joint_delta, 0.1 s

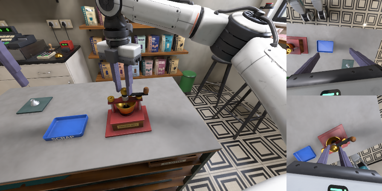R joints 109 19 -89 76 107 -102 -75, 500 -81 185, -1 0 -100, -72 -69 0, 37. L joints 130 32 -115 64 -60 103 -152, 530 270 265, 0 0 -100, 0 100 0, 128. Torso joints 314. Base. Camera 150 -30 434, 73 -27 -63, -35 -94 0

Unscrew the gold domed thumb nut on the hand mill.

R515502476503518516781500 L500501500503500499501500 B500500500
